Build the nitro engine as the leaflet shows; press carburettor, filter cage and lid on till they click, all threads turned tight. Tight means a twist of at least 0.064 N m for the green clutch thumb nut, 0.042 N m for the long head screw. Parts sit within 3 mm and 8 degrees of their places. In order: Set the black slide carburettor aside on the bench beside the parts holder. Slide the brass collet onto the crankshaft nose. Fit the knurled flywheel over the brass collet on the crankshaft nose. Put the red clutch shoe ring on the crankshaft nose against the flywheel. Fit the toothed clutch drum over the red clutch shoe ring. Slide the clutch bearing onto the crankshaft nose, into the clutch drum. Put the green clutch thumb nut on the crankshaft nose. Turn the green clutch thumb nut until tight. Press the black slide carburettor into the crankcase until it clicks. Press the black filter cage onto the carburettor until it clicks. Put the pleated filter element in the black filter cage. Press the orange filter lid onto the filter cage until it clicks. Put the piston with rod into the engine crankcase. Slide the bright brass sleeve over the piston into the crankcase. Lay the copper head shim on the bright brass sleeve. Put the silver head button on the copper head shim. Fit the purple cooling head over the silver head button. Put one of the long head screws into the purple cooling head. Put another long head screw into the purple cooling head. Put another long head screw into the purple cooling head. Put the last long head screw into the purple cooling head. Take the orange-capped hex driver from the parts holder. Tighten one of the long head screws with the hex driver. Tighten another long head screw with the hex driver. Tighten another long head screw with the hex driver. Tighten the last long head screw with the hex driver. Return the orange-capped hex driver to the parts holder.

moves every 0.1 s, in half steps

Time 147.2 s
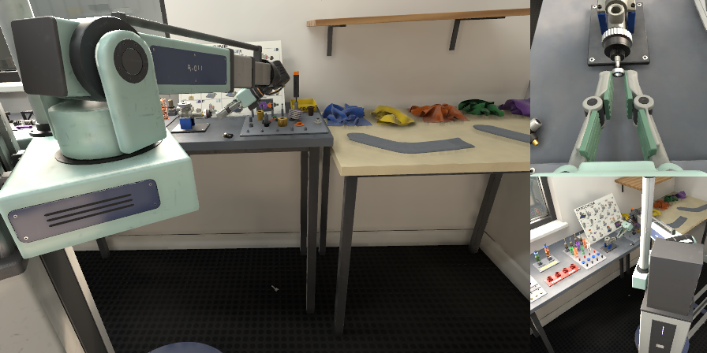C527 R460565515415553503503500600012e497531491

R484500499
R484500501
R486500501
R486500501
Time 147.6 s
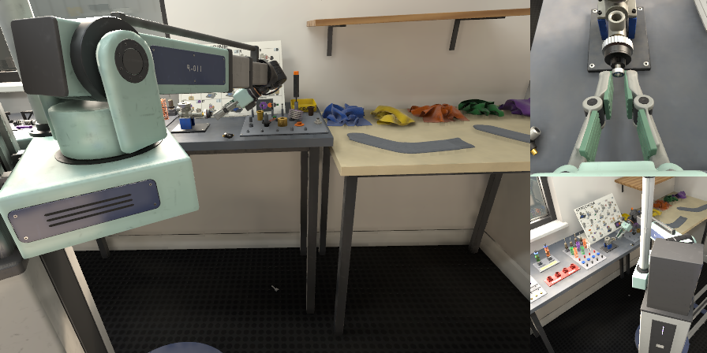C527 R458565515415553503503500600012e495531491

R488500501
hold
hold
R496500500500500500512
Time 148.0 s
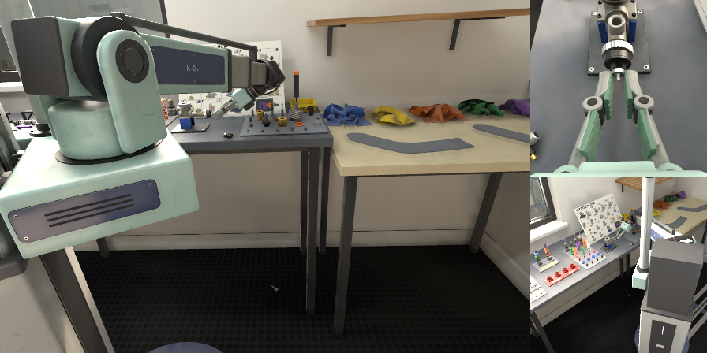C527 R457565515415553503503500600012e494530491

hold
hold
hold
R502500500
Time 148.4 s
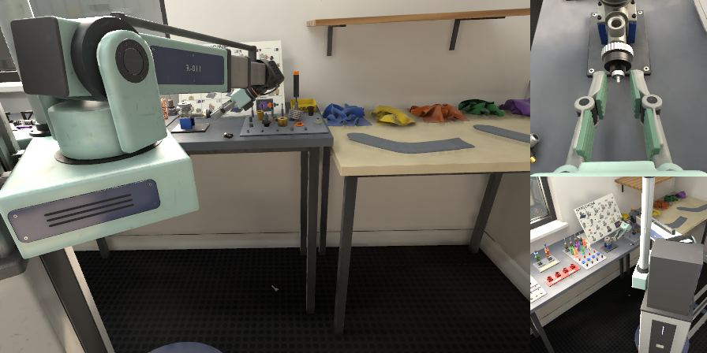C527 R456565515415553503503500600024e494530491

R506498499
R514494499
R528484502506498497500
R545476504515494491500
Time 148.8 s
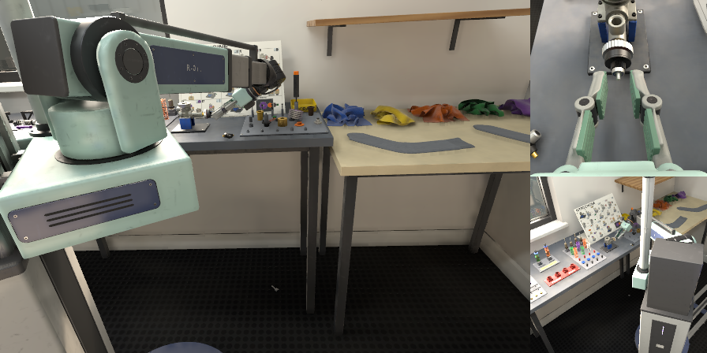C527 R458564515415553503503500600024e495530491

R563472513534488479500
R578470517553480467503
R588472522572472454500
R596474524583464443500
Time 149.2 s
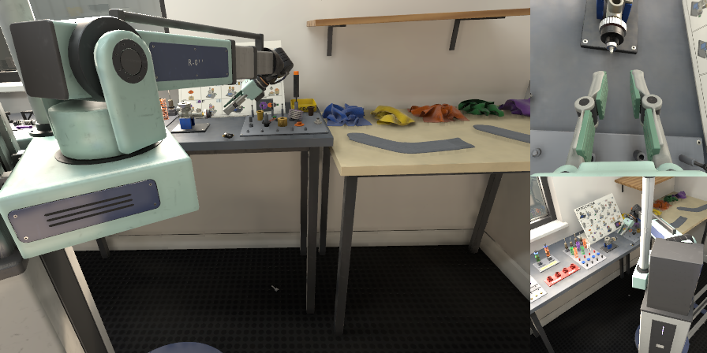C527 R469560517423563510493477597025e500521490

R602474523588456432500
R604474521586450426500
R606476519581444421500
R608478519575442415500
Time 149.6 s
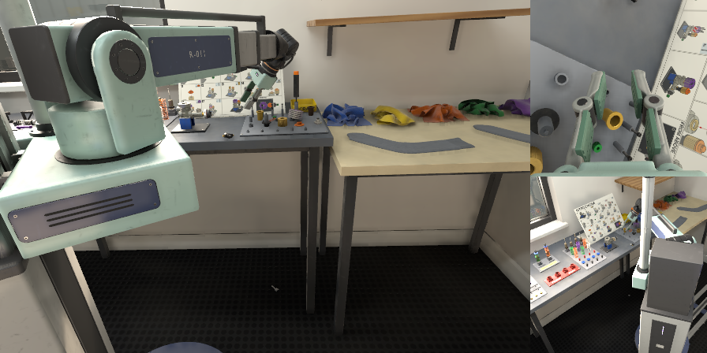C527 R484556521445579527457446572027e503510484

R603488525566438410500
R593502532558436405500
R578522541550436403500
R564542549542438404500
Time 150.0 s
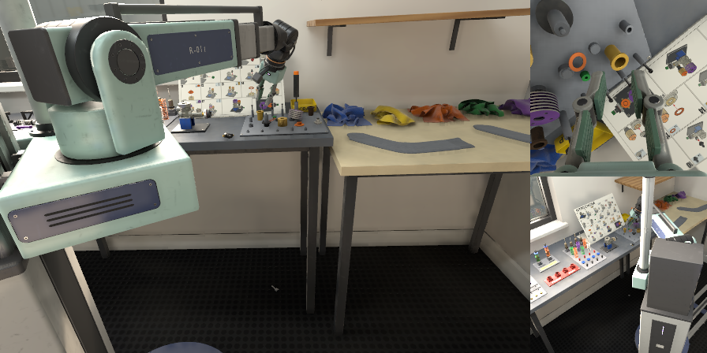C527 R499555525475587542415459534027e501506480

R548556548533446415500
R536564541524458430500
R523558528514472453500
R512546517508484471500
